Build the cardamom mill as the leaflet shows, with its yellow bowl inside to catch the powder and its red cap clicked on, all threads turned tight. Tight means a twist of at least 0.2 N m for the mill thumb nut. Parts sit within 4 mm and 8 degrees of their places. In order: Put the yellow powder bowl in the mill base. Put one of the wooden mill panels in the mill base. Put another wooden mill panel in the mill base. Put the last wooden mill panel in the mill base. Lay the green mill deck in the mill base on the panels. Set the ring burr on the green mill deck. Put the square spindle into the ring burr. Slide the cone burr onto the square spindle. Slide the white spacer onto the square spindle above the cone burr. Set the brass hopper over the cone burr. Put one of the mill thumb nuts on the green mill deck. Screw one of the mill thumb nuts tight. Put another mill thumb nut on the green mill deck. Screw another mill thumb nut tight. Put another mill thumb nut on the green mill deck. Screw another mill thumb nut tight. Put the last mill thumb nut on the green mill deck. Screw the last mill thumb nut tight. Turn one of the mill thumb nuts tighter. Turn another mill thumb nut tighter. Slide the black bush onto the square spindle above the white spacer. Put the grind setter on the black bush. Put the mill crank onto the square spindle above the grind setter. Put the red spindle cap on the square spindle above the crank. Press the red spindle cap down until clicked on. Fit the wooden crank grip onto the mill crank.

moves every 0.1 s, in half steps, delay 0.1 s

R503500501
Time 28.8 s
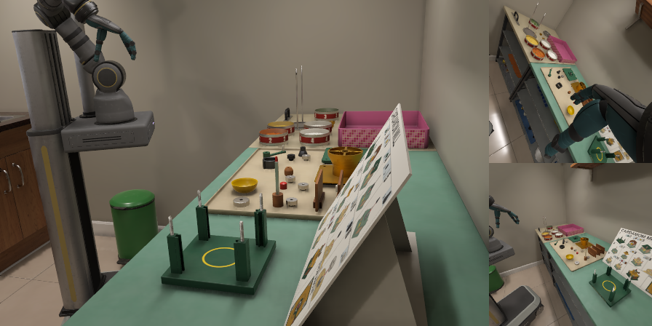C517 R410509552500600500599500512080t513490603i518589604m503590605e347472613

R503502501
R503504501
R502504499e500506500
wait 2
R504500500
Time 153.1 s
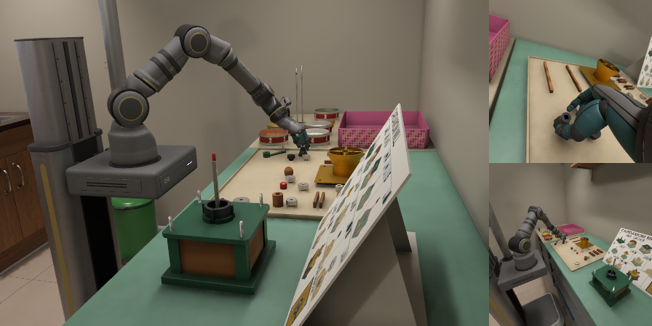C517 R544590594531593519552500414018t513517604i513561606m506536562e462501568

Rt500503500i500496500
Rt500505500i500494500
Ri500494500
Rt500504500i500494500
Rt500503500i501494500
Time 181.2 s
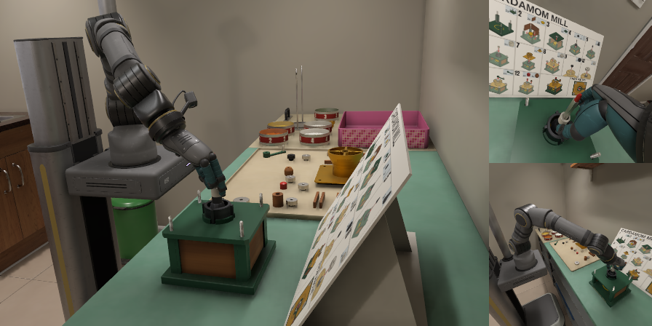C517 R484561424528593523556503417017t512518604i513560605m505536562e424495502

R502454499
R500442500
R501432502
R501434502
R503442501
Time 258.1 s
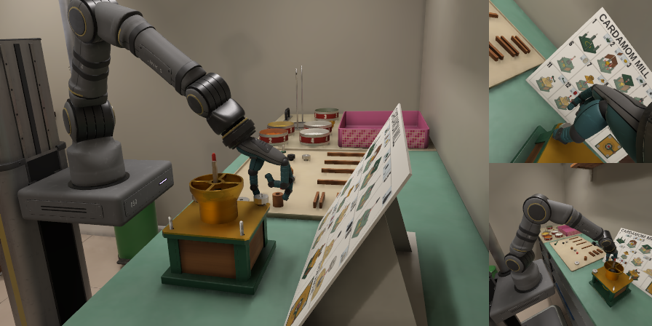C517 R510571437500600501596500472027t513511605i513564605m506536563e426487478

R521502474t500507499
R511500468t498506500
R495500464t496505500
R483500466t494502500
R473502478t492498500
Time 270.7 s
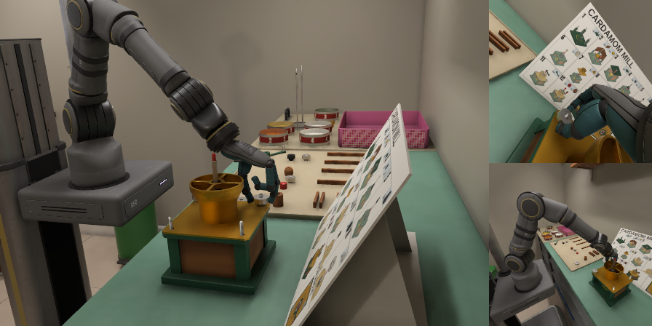C517 R504571434506600498592493462016t513519605i512560605m505536562e424484483

Rt500502500i500499500
Rt501517495i502484495m500500499
Rt503532486i505470486m500500497
Rt506540477i508462477
Rt506539478m500500497
Rt505539478i507462477m500500497
Rt506539478
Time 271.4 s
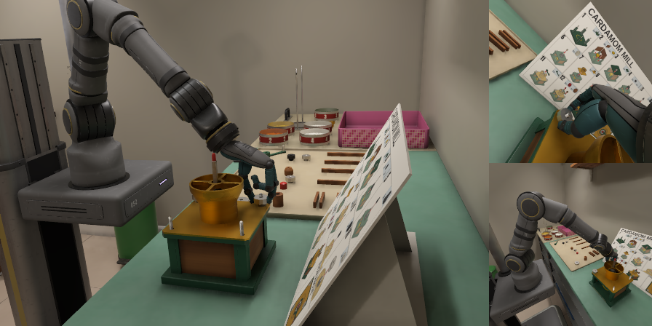C517 R504571434506600498592493462008t513525604i513555605m506536558e424484483

Rm500500497
hold
hold
R502498499497506499500m500500498
R503498501497516499500
R503498501498528501500
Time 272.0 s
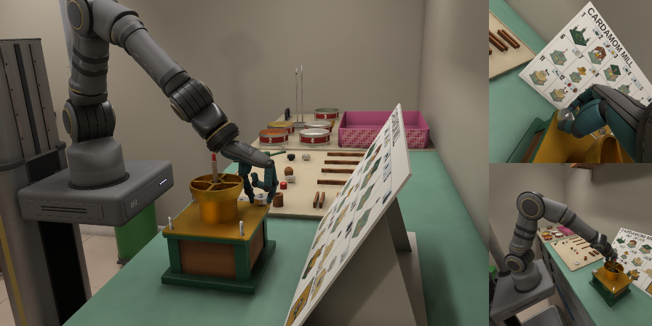C517 R504571434506600497592493460008t512525604i513555605m506536554e424484483

R503500501500538500500
R503500501500542500500m500501499
R502500499499544498500
R502500499500546500500
R504498498500546500500
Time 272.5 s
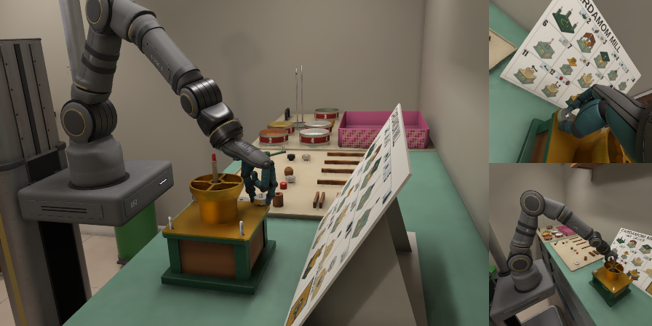C517 R504571435506600496576493435009t511525604i513555605m506537553e430483493

R504498498498546501500
R504498498497544499500
R504496498497536499500
R503496496497526499500
R501498497500518500500t511539477i507462477
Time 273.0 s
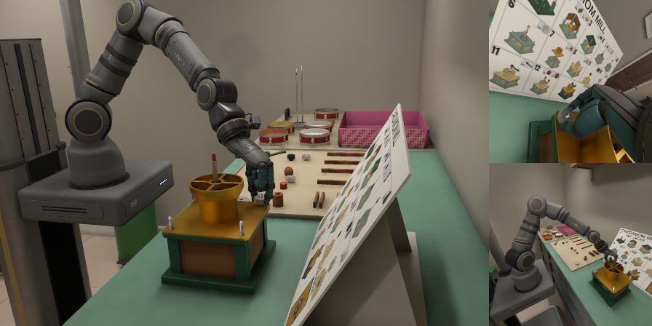C517 R504571435504600494551493415008t508525604i514555605m506537553e441488509

R501498497500516500500
R501496497500516500500
R501496497498518501500t513540477
R501496497500526500500
R501496497499536498500
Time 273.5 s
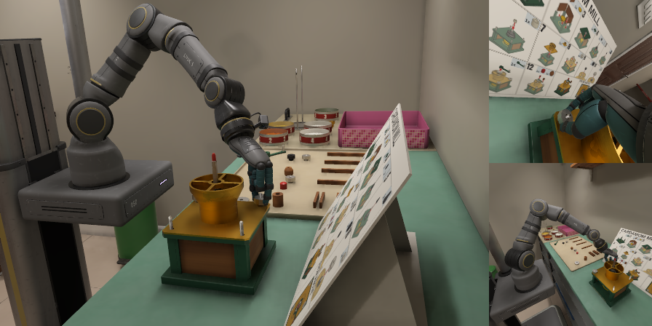C517 R504571435503600493540493408009t509525604i514555605m506537553e445492515

R502496499499542498500
R502496499497544499500
R504496498498536501500
R501496497500526500500
R501496497500518500500t514540476
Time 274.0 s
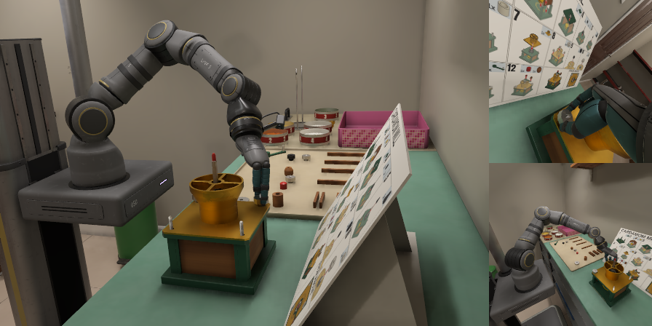C517 R504571435501600493511493401009t508525604i514555605m506537553e452501523

R501496497500516500500
R501496497500516500500
R501498497499516498500
R501496497499516498500
R501496497500516500500
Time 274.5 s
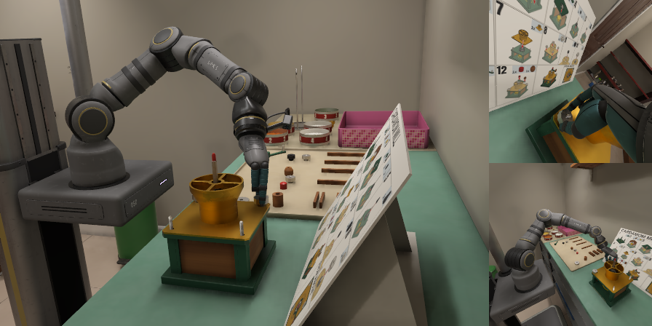C517 R504571435500600493499493400009t509525604i514555605m506537553e455505524

R501496497500516500500
R501496497500516500500t515540476i508463478
R501496497500516500500
R501498497500516500500
R501498497500516500500
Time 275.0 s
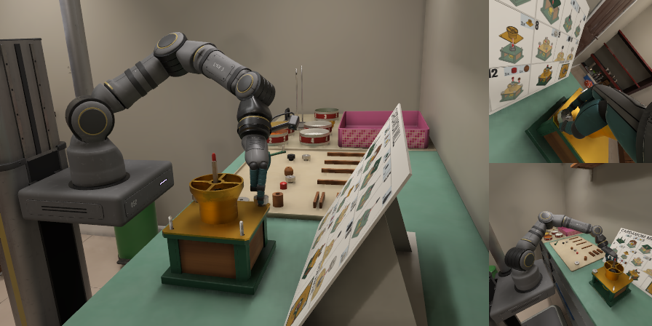C517 R504571435499600493488493401009t510524604i513555605m506537553e457509524

R499500498500496500500
hold
hold
hold
hold
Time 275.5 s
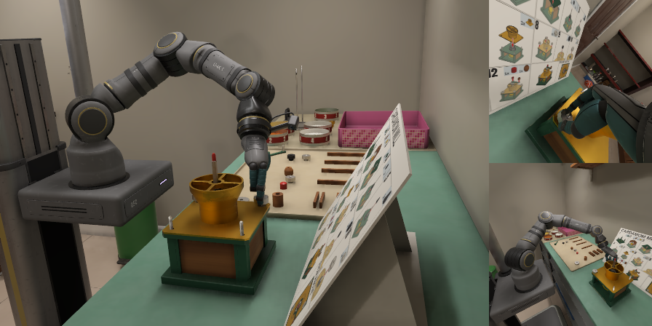C517 R504571435499600493489493401009t511524604i513555605m506537553e457508524

Rt509527489i504476490
Rt502505499i501496499
Rt500499500i499501500
R504500498t500499500i497501500
Rt501499500i499502500
Rt501498500i499502500
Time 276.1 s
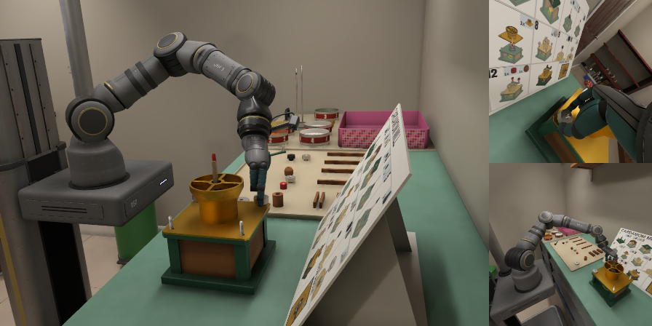C517 R504571435499600493489493401013t510521605i513557605m506537553e457509524

Rt502492499i500507499m500499503
Rt502491500i500507500m500499506
Rt501495500i500505500m500499507
Rt501500500i500500501
Rt500502500i500498500m500500504
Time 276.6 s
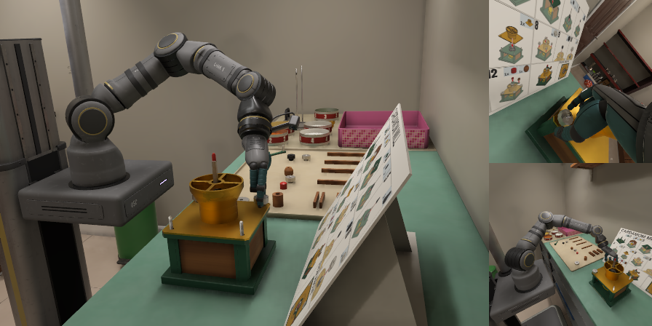C517 R504571435499600493488493401024t512514604i513564605m506536559e457509524

hold
hold
R499488498
R500474500t500498500i500502500
R501456502
R501446506500498500500i500502500
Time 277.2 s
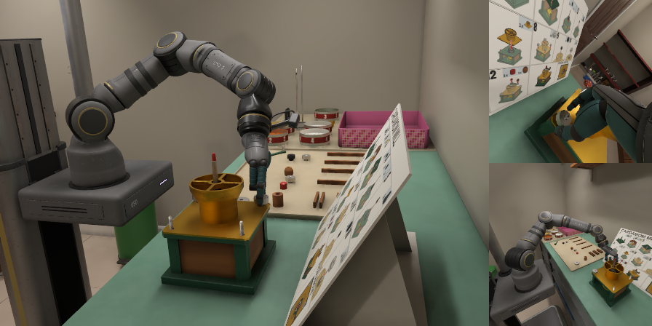C517 R504569435499600493488493401021t513516604i513562605m506536562e457508524

R505440520500496500500
R509442536502492499500
R514454555503486501500
R516472572503482501500
R522494592503480501500
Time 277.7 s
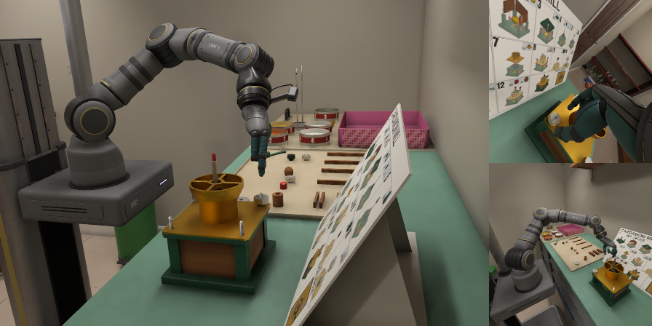C517 R506557441500600494493494400024t512514604i513564605m506536562e451502527

R524512606503478501500
R528524614503476501500
R528528614503474501500
R527532612503474501500
R527534612503474501500e469508545
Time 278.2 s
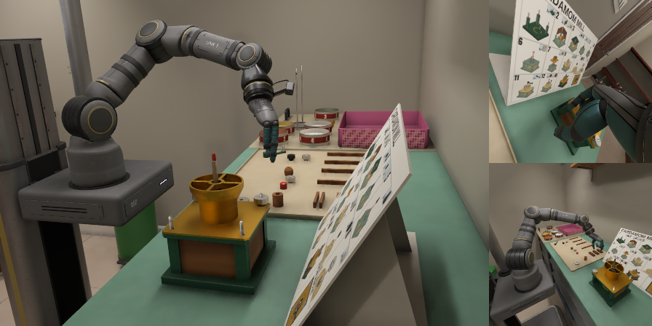C517 R511559465500600495511495401024t512514604i513564605m506536562e443500538

R527536612504474500500e471512541
R527536612504474500500
R526536610504474500500
R526538610503474501500
R526540610503474501500
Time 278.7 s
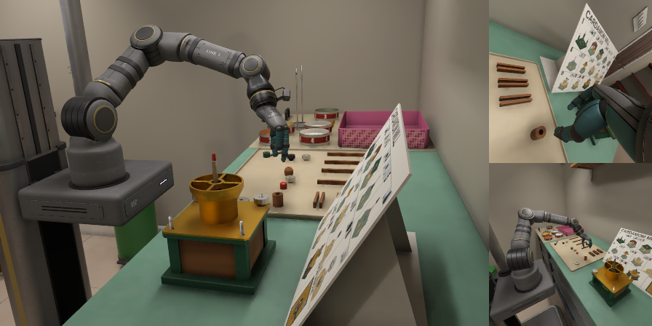C517 R517568491501600497532497405024t512514604i513564605m506536562e436503547

R526542610503474501500
R527546607503474501500
R527548603503476501500
R522546589503478501500
R517540574503480501500
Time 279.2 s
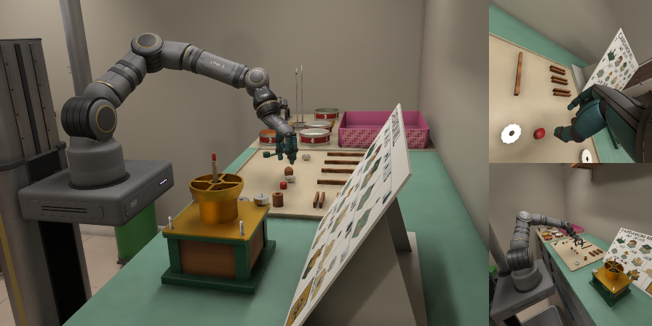C517 R523578517500600499550499414024t512514604i513564605m506536562e434508553

R513532554503484501500
R511524539503488501500
R505516520
R502506508
hold
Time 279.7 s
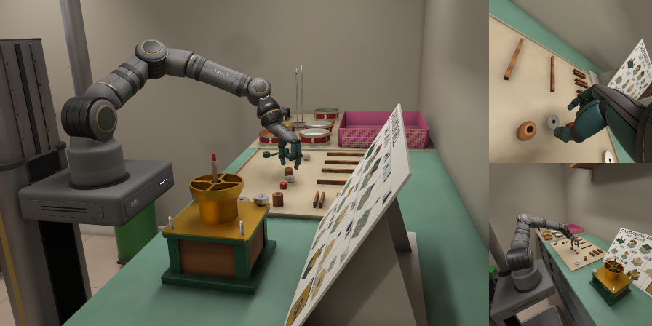C517 R526585530500600500560500420024t512514604i513564605m506536562e435512555

hold
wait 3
R500498496
hold
hold
hold
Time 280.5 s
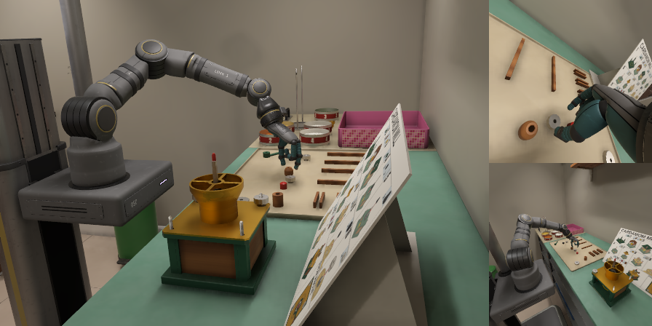C517 R526585530500600500560500420024t512514604i513564605m506536562e435512555

R501510497
R502520499
R502534499
R500540500
R499538498499500498500
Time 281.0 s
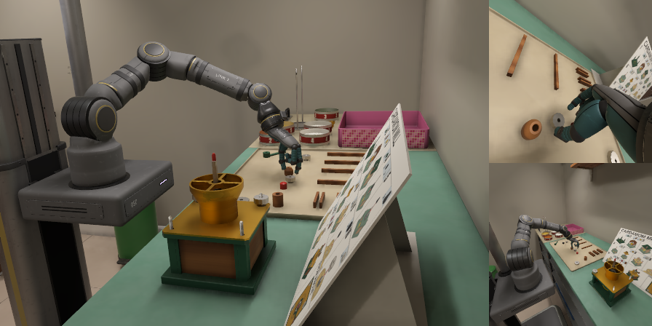C517 R527589530500600500560500420024t512514604i513564605m506536562e436513555

R500530500
R499518498
hold
R501500497
Rt500503500i500497500
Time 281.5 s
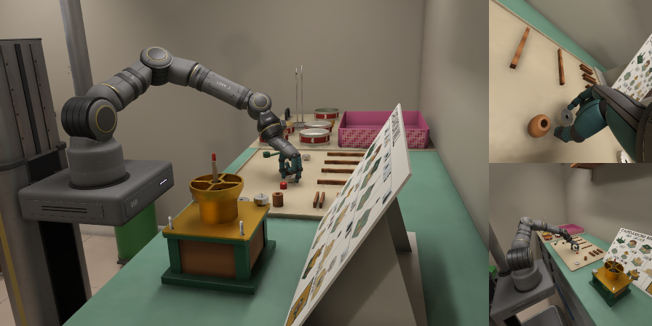C517 R527595530500600500560499420024t512514604i513564605m506536562e437517556

Rt500505500i500495500
Rt500505500
Rt500505500i500495500
Rt500504500i500495500
Rt500504500i500495500
Rt500504500i500495500
